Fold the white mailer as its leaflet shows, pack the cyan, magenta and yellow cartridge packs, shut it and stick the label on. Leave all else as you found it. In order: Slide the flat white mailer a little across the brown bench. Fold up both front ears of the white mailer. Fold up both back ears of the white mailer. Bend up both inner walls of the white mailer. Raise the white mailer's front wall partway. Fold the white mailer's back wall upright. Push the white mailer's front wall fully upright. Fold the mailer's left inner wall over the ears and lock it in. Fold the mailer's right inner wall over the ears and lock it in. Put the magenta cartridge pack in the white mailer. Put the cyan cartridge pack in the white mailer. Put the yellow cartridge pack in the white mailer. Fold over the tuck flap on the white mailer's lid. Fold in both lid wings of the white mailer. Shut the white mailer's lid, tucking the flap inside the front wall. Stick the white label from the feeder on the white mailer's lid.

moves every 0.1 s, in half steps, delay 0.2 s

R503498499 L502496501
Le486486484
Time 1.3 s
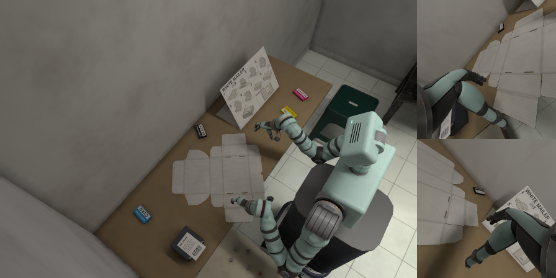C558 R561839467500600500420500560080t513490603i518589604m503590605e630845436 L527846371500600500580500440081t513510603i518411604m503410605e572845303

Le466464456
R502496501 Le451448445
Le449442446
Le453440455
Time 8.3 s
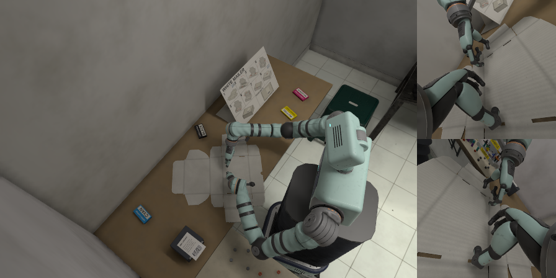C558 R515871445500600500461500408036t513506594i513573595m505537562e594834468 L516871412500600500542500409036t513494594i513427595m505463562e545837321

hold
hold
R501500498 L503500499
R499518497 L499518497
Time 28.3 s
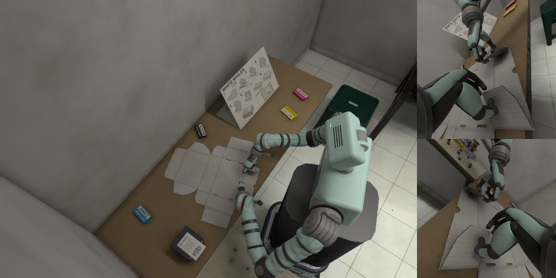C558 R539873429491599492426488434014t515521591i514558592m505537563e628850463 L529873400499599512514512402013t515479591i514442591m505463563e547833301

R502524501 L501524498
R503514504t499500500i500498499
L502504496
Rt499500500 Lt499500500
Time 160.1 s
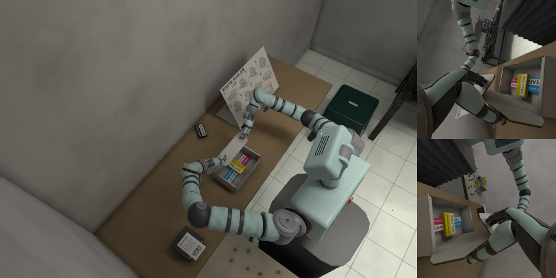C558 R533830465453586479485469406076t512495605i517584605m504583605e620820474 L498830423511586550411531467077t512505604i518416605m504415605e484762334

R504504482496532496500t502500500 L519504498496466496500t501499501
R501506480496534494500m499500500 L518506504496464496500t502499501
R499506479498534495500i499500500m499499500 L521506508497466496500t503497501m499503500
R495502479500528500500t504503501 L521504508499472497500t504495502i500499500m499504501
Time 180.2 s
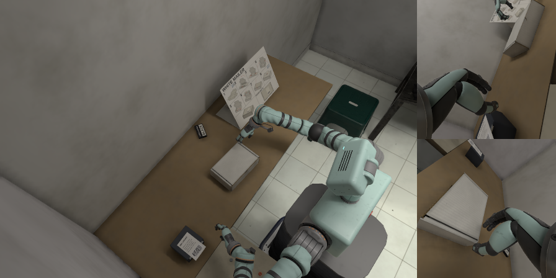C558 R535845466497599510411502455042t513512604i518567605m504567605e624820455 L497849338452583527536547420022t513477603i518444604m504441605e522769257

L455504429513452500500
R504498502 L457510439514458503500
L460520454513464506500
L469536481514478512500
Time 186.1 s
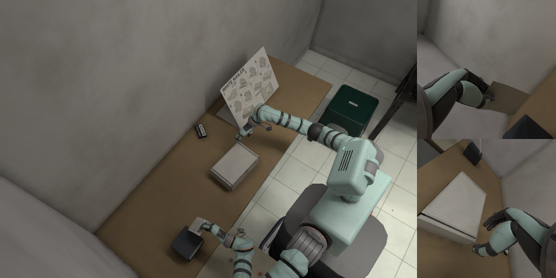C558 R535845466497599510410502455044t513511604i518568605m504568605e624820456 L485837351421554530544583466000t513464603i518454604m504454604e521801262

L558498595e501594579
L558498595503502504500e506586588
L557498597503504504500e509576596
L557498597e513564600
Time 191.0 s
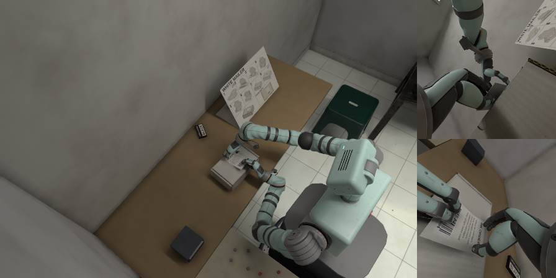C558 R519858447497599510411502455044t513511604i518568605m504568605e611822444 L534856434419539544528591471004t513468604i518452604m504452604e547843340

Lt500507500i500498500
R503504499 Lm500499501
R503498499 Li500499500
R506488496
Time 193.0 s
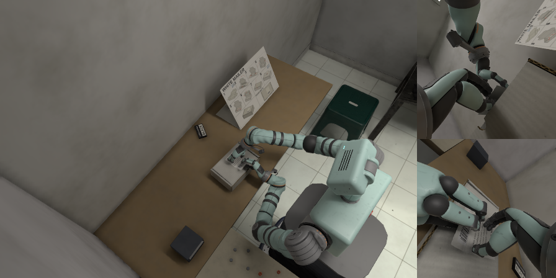C558 R524859442496599509410501455044t513511604i517567605m504568605e617828443 L534856434419539544528591471017t513476605i518447605m504447606e548843340

Ri501502500 L510498489t499500500e497500496
L511498487t500501500e501504494
L512496486
Ri502501500 L512494484
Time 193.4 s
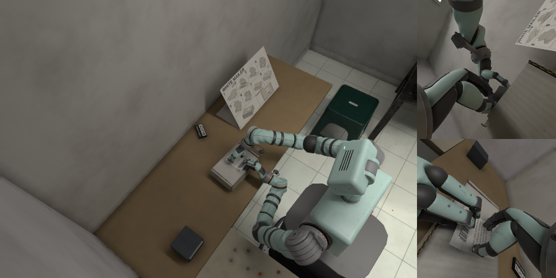C558 R525859442496599509410500455044t513511604i517567605m504568605e617828443 L537856431419539544528591471015t512474604i518447605m504447606e548844339

L515490474
R503502499i502502501 L513484464501500498500
R504492496 L505478458497500496500
R509480491i501501501 L496472458491500491500
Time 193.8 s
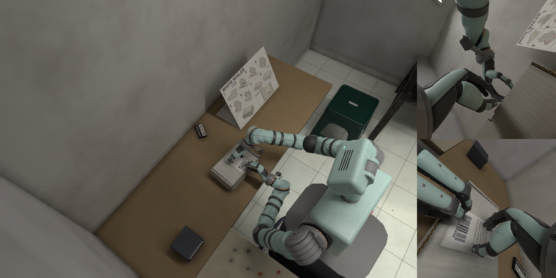C558 R525859442496599509410501456044t513511604i518568605m504568605e617828443 L540855427420539545529591471016t513475604i518447605m504447606e547845334

R524482474i500499500 L485464457487500487500
R539494461i499499499 L476460457484500483500e467492464
R538502463i499499499 L475458456482498482500e468490466
R529508472 L474458458482498482500e476492468
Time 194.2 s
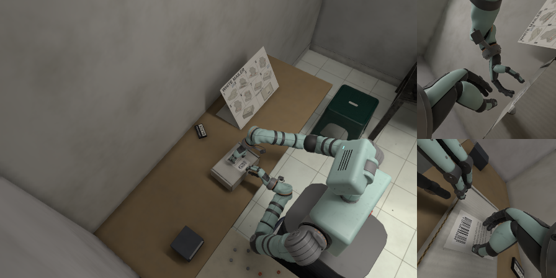C558 R528857438497599510410502455044t513511604i519569606m504568605e621830444 L538849418424550541536586464016t513475604i518447605m504447606e541845325

R517514484 L474460458482500482500e481494471
R505514494 L474460458482500482500e486496473
R501508498 L473460460480498481500e493498479
L475462461482498482500e497500483
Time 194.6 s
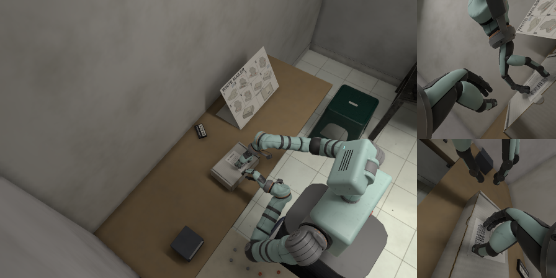C558 R534859433497599510411501455044t513511604i518568605m504568605e625834442 L532841408432566533548574452016t513475604i518447605m504447606e537844317

L480468468487498487500e501502489
R502500501i500501501 L486478478489500490500
R503484499 L493488488
R506464501
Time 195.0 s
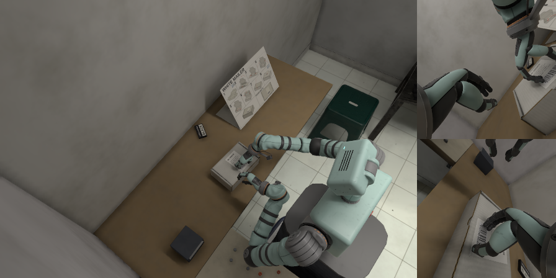C558 R533859433496599510410501455044t513511604i518567605m504568605e625834442 L528834400441577524557561444016t513475604i518447605m504447606e537844314

R520452510499502502500 L501496498500498500500
R537446520496506504500i500499500
R554446535490510506500 L504496500
R566446546488510510500e560500527
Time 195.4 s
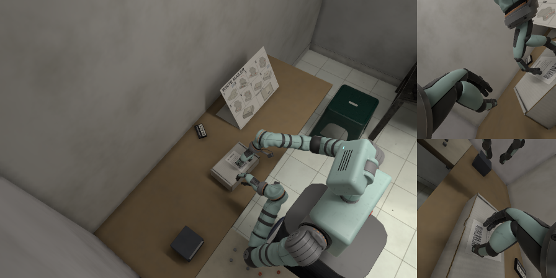C558 R536852435496599509410500457044t513511604i518568606m504568605e628832447 L527833399443579523558559443016t513475604i518447605m504447606e537844314

R572446549488512512500e568500525
R572446549487512509500e568494525
R571444551487512509500
R565450545488510510500
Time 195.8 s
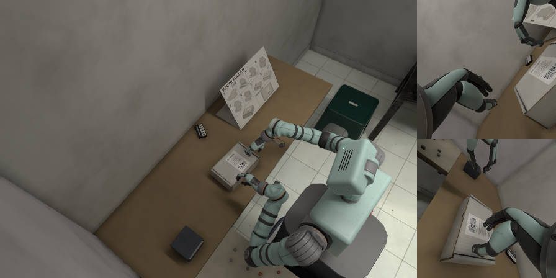C558 R550840445488599501407490465044t513511604i518567606m504568605e643831453 L527833399442579523558559443016t513475604i518447605m504447606e537844315

R540470527493506505500
R514488507
hold
hold
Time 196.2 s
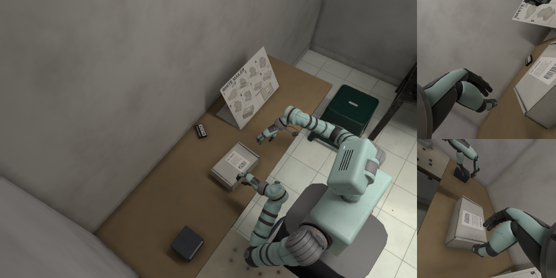C558 R561832453483598495406482472044t513511604i518567606m504568605e652829456 L527833399442579523558559443016t513475604i518447605m504447606e537844315

hold
hold
hold
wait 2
Lt500505500i500495500m499494500
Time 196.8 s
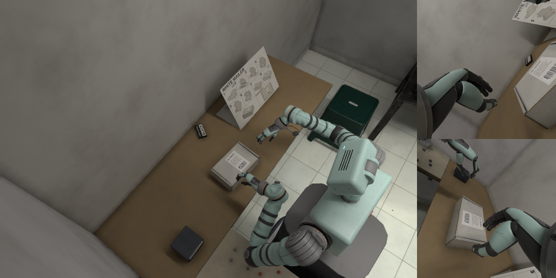C558 R561832453483598495406483472044t513511604i518567606m504568605e652829456 L527833399442579523558559443016t513475604i518447605m504447606e537844315

Lt500511500i500489500m499489500
L503496499t500513500i500487500m500487500
hold
L501498498
hold
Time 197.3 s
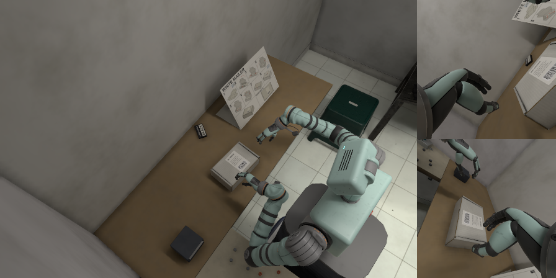C558 R561832452483598495406483472044t513511604i518567606m504568605e652829456 L527833399442579523558559443037t513485605i518436605m503436606e537844315

hold
hold
hold
hold
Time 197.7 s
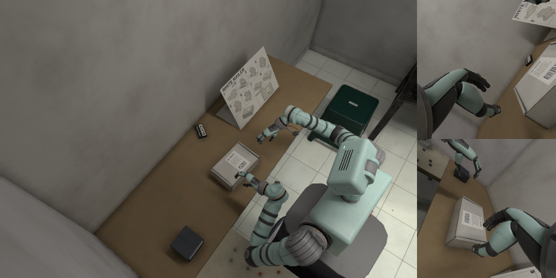C558 R561832452483598495406483472044t513511604i518567606m504568605e652829456 L527833399442579523558559443043t513488605i518433605m504433606e537844315

hold
hold
hold
hold
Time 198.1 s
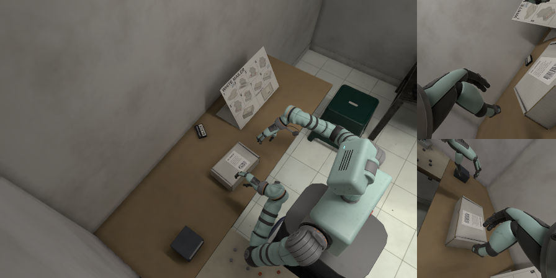C558 R561832452483598495406483472044t513511604i518567606m504568605e652829456 L527833399442579523558559443043t513488605i518433605m504433606e537844315

done
